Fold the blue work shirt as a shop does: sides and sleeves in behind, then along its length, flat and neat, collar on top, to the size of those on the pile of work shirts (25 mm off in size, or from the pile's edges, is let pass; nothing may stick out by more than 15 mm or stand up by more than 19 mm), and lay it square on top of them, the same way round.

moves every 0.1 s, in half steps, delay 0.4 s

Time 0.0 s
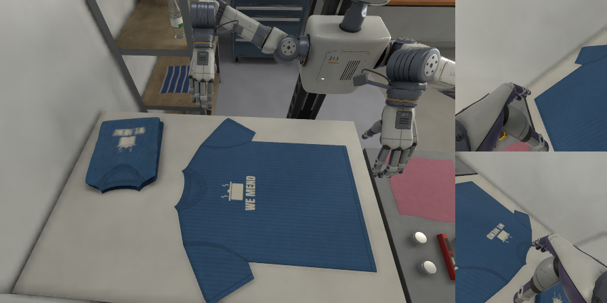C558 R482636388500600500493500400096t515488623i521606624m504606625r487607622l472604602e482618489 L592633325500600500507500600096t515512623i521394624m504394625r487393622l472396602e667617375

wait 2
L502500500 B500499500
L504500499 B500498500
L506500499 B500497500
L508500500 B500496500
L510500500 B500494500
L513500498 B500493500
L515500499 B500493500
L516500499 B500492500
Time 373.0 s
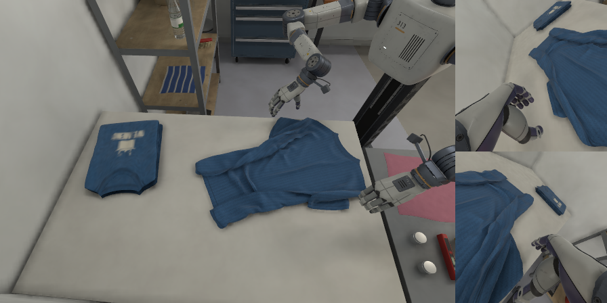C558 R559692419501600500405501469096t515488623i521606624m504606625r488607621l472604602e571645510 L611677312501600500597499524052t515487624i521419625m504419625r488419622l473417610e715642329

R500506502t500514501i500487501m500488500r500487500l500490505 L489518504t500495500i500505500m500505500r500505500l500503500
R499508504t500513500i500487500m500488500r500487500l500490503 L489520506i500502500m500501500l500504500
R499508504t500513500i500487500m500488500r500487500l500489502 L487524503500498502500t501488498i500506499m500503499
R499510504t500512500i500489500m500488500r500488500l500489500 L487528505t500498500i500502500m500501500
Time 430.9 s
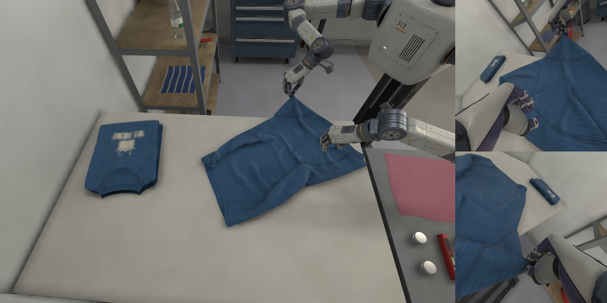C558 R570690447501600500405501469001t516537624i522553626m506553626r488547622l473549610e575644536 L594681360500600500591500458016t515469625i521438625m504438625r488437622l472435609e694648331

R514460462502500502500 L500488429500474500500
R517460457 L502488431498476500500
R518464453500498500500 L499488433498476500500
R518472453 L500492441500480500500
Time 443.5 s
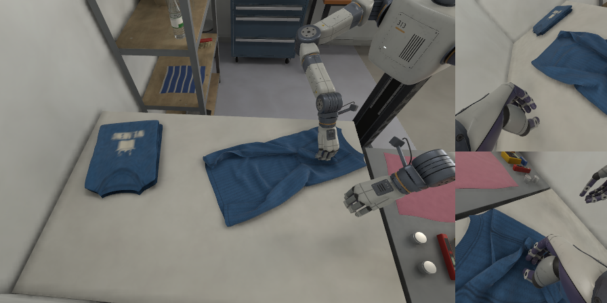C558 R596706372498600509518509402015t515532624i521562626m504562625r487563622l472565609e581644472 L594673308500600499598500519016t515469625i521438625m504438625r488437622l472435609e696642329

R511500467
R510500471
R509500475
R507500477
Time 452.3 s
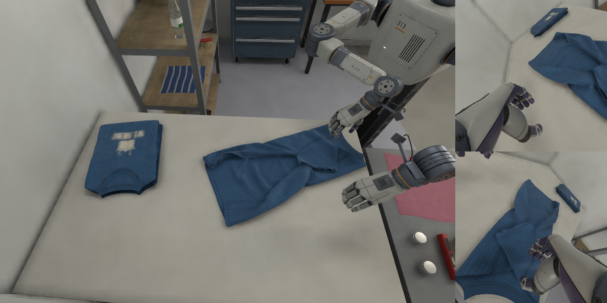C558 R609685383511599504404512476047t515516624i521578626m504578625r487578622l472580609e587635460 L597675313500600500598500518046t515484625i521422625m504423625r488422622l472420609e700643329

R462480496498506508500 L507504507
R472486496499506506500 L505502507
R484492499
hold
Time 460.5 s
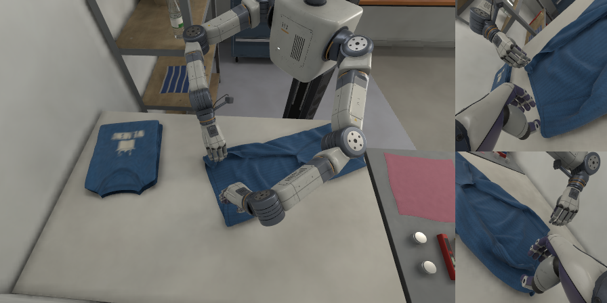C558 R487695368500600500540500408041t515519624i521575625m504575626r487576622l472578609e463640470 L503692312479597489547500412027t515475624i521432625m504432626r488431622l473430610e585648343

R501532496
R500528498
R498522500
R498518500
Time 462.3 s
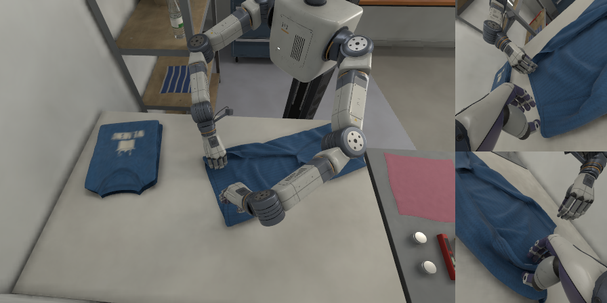C558 R487708366500600500541500409027t515525624i521568625m504567625r487566622l472569609e467648467 L503692312479597489547500412027t515475624i521432625m504432626r488431622l473430610e585648343

Rt500504500i500496500m500495500r500494500l500495500
Rt500505500i500495500m500495500r500494499l500495500
Rt500505500i500495500m500495500r500494499l500495500
Rt500505500i500495500m500495500r500494500l500495500
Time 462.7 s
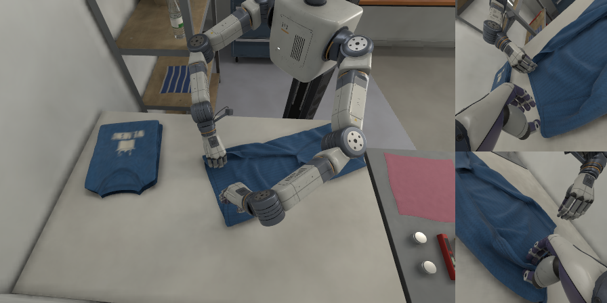C558 R487708366500600500541500409016t515530624i521563625m504560625r487558622l472563609e467648467 L503692312479597489547500412027t515475624i521432625m504432626r488431622l473430610e585648343

Rt500505500i500495500m500495500l500495500
Rt500505500i500495500m500495500l500495500
Rt500506500i500494500m500495500l500496500
Rt500508499i500493498
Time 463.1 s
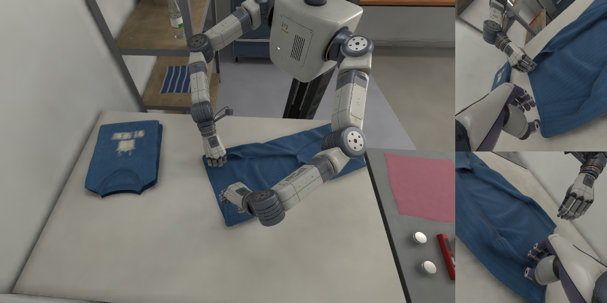C558 R487708366500600500541500409003t515536624i521557625m504553625r487550621l472556609e467648467 L503692312479597489547500412027t515475624i521432625m504432626r488431622l473430610e585648343

Rt500506498i500496498m500497498
Rt502522492i499488496m501492496
Rt504535483i498481492m502488493
Rt506544475i497475488m502486492
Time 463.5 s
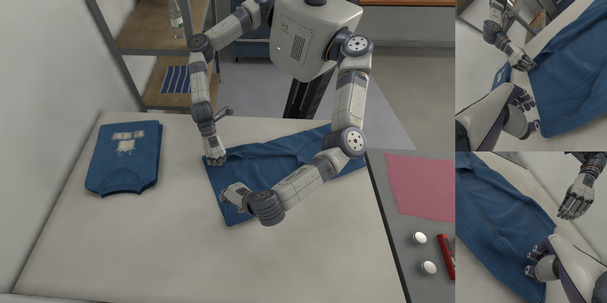C558 R487708366500600500541500409000t515537626i521554626m504550627r487547622l472550609e467648467 L503692312479597489547500412027t515475624i521432625m504432626r488431622l473430610e585648343

hold
hold
hold
hold
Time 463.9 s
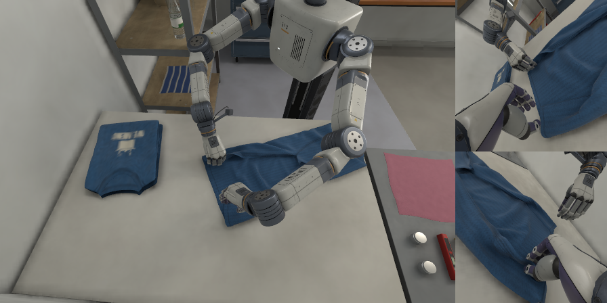C558 R487708366500600500541500409000t514538626i520553626m502549626r487547622l472549609e467648467 L503692312479597489547500412027t515475624i521432625m504432626r488431622l473430610e585648343

hold
hold
Rt506544475
hold
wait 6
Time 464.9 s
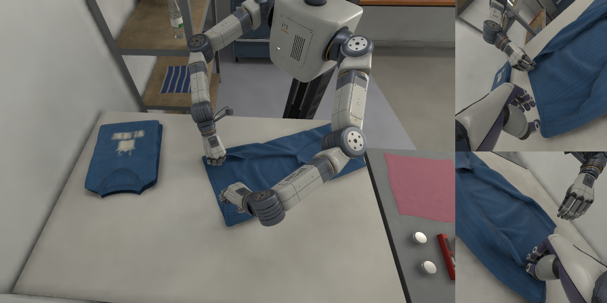C558 R487708366500600500541500409000t514541625i521552626m503549627r487547622l472549609e467648467 L503692312479597489547500412027t515475624i521432625m504432626r488431622l473430610e585648343

R498492498
R497486495e499486496
R495478493
R495474493
R494468491
R494464489
R494464489
R494470491
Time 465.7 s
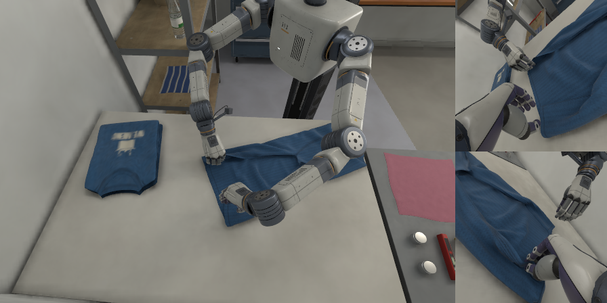C558 R486704365500600500541500409000t514541625i521552626m503549627r487547622l472549609e467645466 L503692312479597489547500412027t515475624i521432625m504432626r488431622l473430610e585648343

R495478493
R497484495
R498490498
hold
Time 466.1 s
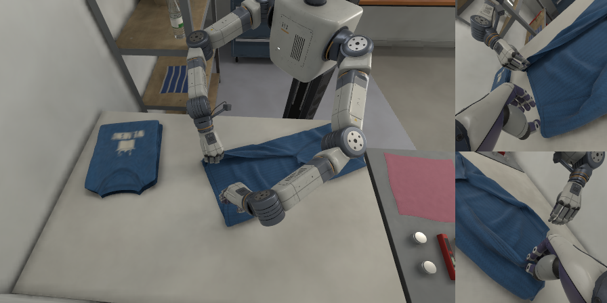C558 R485697363500600500541500409000t514541625i521552626m503549627r487547622l472549609e467642465 L503692312479597489547500412027t515475624i521432625m504432626r488431622l473430610e585648343

hold
hold
hold
R499502494502504500500
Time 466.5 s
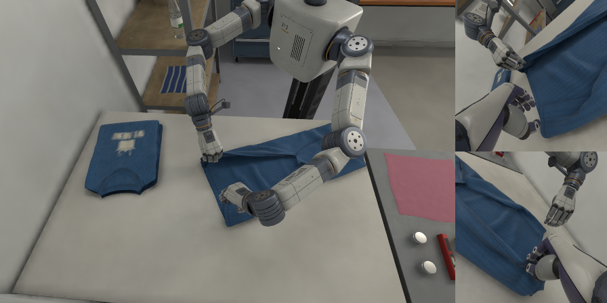C558 R484694361500600500541500409000t514541625i521552626m503549627r487547622l472549609e467641464 L503692312479597489547500412027t515475624i521432625m504432626r488431622l473430610e585648343

R501504486504506501500
R504506480504506503500
R504508480505508503500
R505512476507510504500
R504514472509512504500
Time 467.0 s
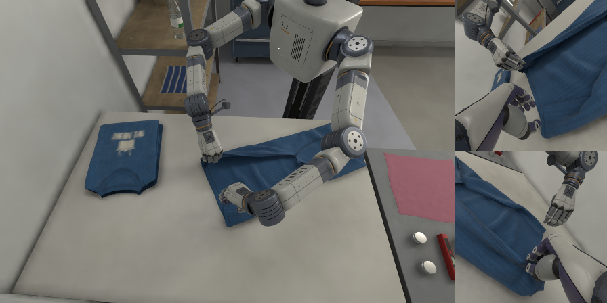C558 R484694361500600501539501408000t514541625i521552626m503549627r487547622l472549609e468640463 L503692312479597489547500412027t515475624i521432625m504432626r488431622l473430610e585648343

R504518472509512504500
R505522475509512504500
R505526476511510504500
R504524478512508502500
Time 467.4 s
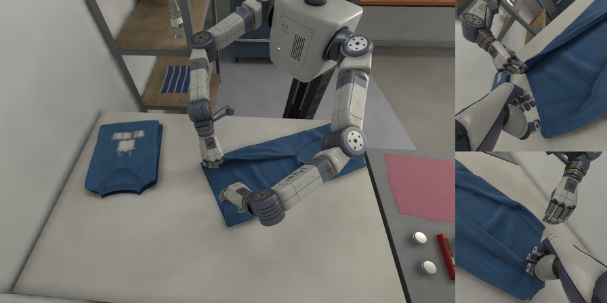C558 R485696356498600506533506406000t514541625i521552626m503549627r487547622l472549609e472640457 L503692312479597489547500412027t515475624i521432625m504432626r488431622l473430610e585648343

R504522480508508502500
R503522486505508503500
R500518490505506503500
R501514494505504503500
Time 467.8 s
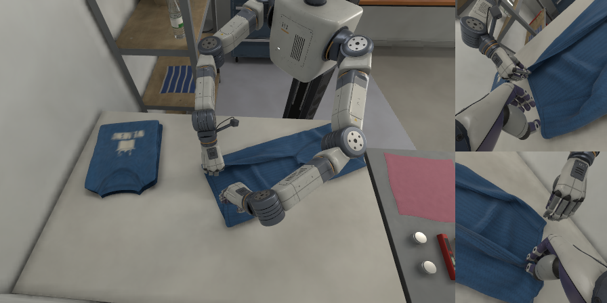C558 R486701351496599514526515404000t514541625i521552626m503549627r487547622l472549609e480640449 L503692312479597489547500412027t515475624i521432625m504432626r488431622l473430610e585648343

R503508496
hold
hold
hold
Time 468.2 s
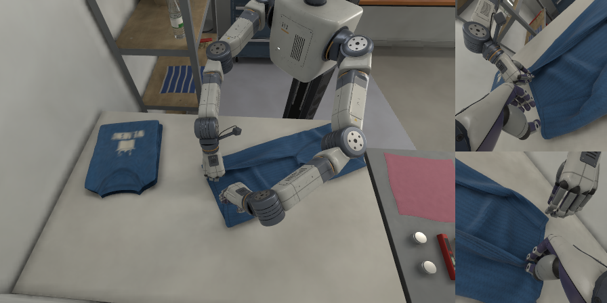C558 R486705348496598520521520404000t514541625i521552626m503550627r487547622l472549609e488641442 L503692312479597489547500412027t515475624i521432625m504432626r488431622l473430610e585648343

Rt506540476
Rt505530484i498484492m502493494r500505500l499504500
Rt502506496i500501498m501507498r500510500l499511501
Rt500485500i499515500m501520501r500519500l500520500
Rt500480501i496518501m500516500r500514500
Rt501480501i498515499m500512499r501509499
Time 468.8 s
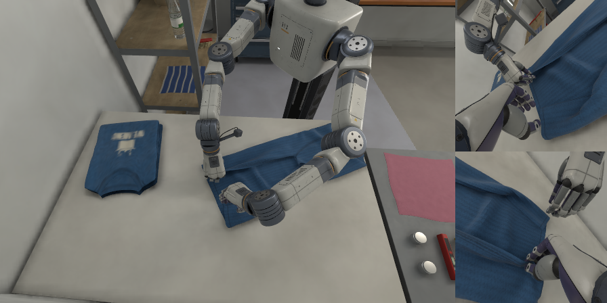C558 R486706348495598520520521404000t514541625i521552626m503549627r487547622l472549609e490641441 L503692312479597489547500412027t515475624i521432625m504432626r488431622l473430610e585648343

Rt500492500i498506499m500503498r501506500l501504500
Rt500499500i499501500r500504500l501502500
Rm500499500
hold
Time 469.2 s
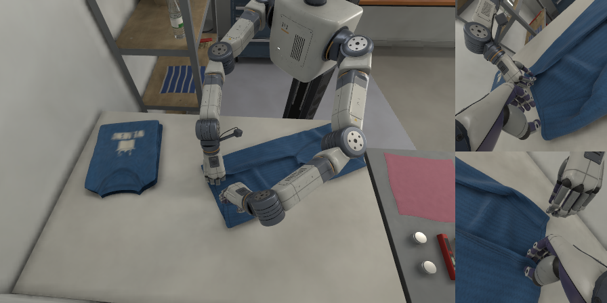C558 R486706348495598520520521404018t515532624i523564626m504566627r487564622l472567610e490641441 L503692312479597489547500412027t515475624i521432625m504432626r488431622l473430610e585648343

Ri500499500
hold
hold
R500502498495500497500
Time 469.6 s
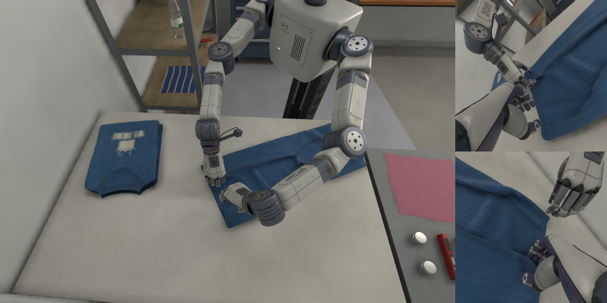C558 R486706348495598520520521404029t515524624i521569626m504569625r487569621l473571609e490641441 L503692312479597489547500412027t515475624i521432625m504432626r488431622l473430610e585648343

R501504496487500495500
R501506496482502496500e465508530
R503504495480502496500
R506504491484502497500
R506506489490502498500
R507504485494502499500
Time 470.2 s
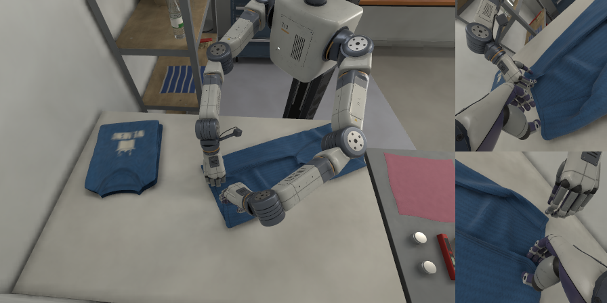C558 R487706347497599516520516403029t515524624i521569626m504569625r487569622l473571609e488642443 L503692312479597489547500412027t515475624i521432625m504432626r488431622l473430610e585648343

R507504485494502499500
R507504487
R506502489496500499500
R506500491496500499500
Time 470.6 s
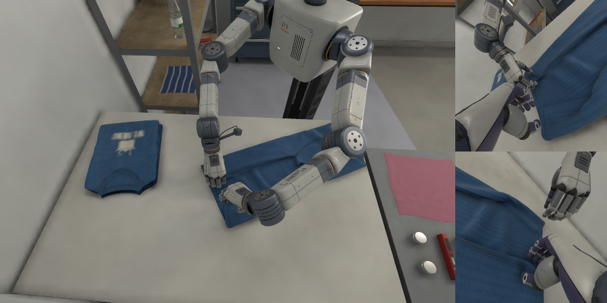C558 R488707345499600504519504402029t515524624i521569626m504569625r487569621l473571609e484645446 L503692312479597489547500412027t515475624i521432625m504432626r488431622l473430610e585648343

R503500495
R501500496498500500500
R500500498
hold
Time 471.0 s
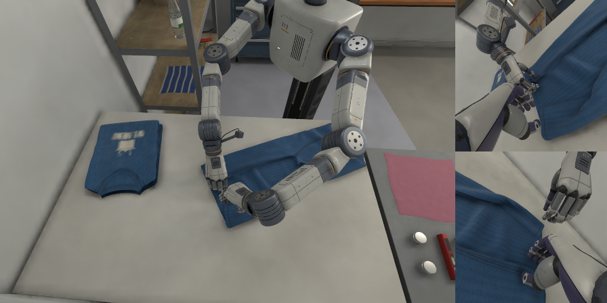C558 R490708342500600501518501402029t515524624i521569626m504569625r487569621l473571609e486646445 L503692312479597489547500412027t515475624i521432625m504432626r488431622l473430610e585648343

hold
R500502500
R500504500
R500506500
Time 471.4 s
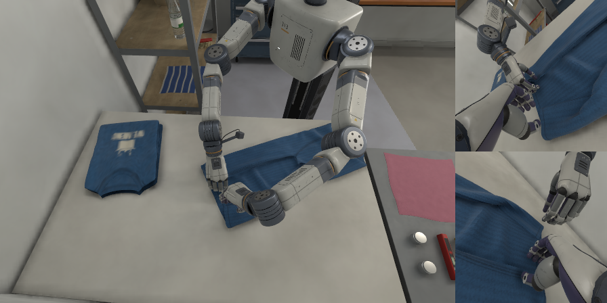C558 R490708341500600500518500402029t515524624i521569626m504569625r487569621l473571609e486646445 L503692312479597489547500412027t515475624i521432625m504432626r488431622l473430610e585648343

R500506500
R502506500
R502504500
R500506500
R500506500
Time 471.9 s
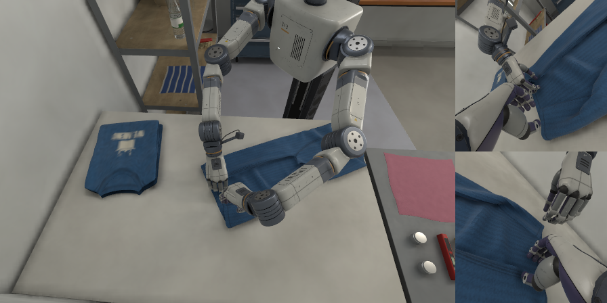C558 R490709341500600500518500402029t515524624i521569626m504569625r487569621l473571609e486646445 L503692312479597489547500412027t515475624i521432625m504432626r488431622l473430610e585648343

R500506500
R500506500
hold
hold
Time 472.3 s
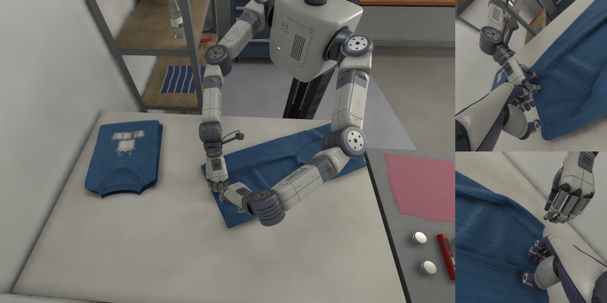C558 R490710341500600500518500402029t515525624i521569626m504569625r487569622l473571609e487647445 L503692312479597489547500412027t515475624i521432625m504432626r488431622l473430610e585648343

L500506498
R500506500 L500514498
L501520496502502500500
L499524496
L499530496504500501500
L501534496
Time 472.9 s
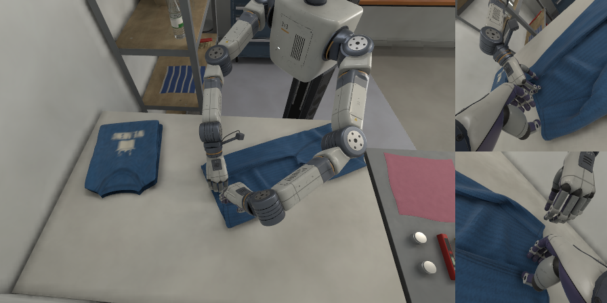C558 R490710341500600500518500402029t515525624i521569626m504569625r487569621l473571609e487647445 L503693312479597489547500412027t515475624i521432625m504432626r488431622l473430610e584649344

Rt501500501 L501536494502500500500
L501534494502500500500
L501532496504500501500
L501526496
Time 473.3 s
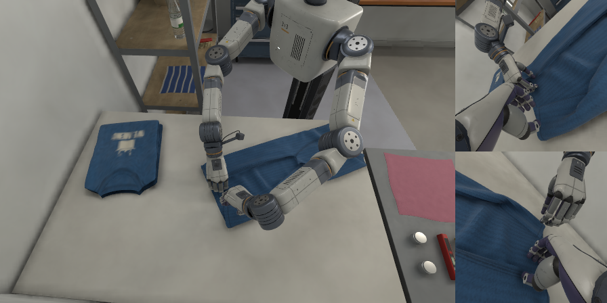C558 R490710341500600500518500402029t515525624i521569626m504569625r487569621l473571609e487647445 L503699312478597491547502412027t515475624i521432625m504432626r488431622l473430610e582651345

Rt502500500 L501522496502500500500
L500516498
L500510498
L500504498
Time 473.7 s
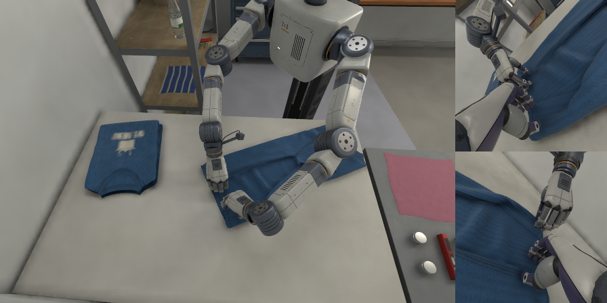C558 R490710341500600500518500402029t515525625i521569626m504569625r487569621l473571609e487647445 L503705311478597493547505412027t515475624i521432625m504432626r488431622l473430610e579652346

hold
Rt501500500
hold
hold
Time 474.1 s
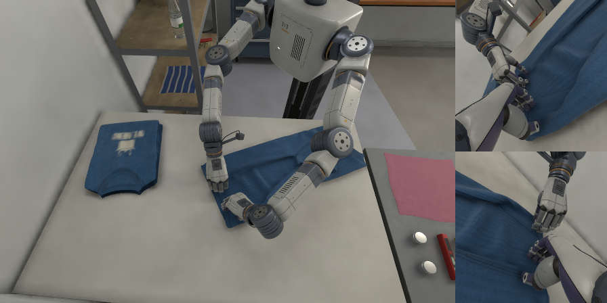C558 R490710341500600500518500402029t515525625i521569626m504569625r487569621l473571609e487647445 L504708310477597494547505412027t515475624i521432625m504432626r488431622l473430610e578653347

L498502498
Rt502500499
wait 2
L500500498
Rt500502500i500498499r500494500l500494500
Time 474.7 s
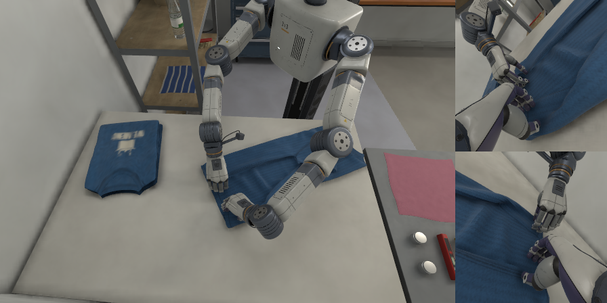C558 R490710341500600500518500402029t515525625i521569626m504569625r487569621l473571609e487647445 L504708310477597494547505412027t515475624i521432625m504432626r488431622l473430610e578653347

Rt500506499i500496499m500499500 L500502498
Rt501510499i500494499m500498500 L500504500
L500506500
R498506500m500498500r500499500l500499500 L500506500
Rt500501500m500498500r500498500l500497500 L498506500
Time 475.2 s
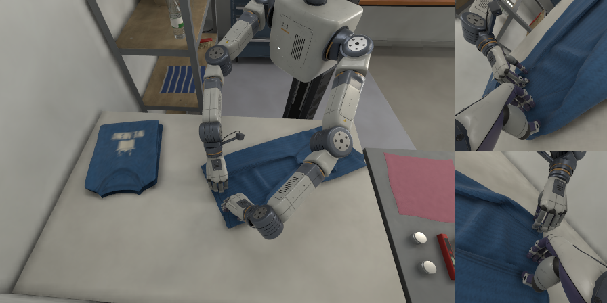C558 R490710341500600500518500402026t515526623i521567625m504568625r487565622l473567610e487647445 L504708310477597494547505412027t515475624i521432625m504432626r488431622l473430610e577652347

Rt500499501m500498500r500497500 L498506498
Rt499498501i500500501 L500508498t500500501
Rt499497501r500498500l500498500
Rm500499500r500498500
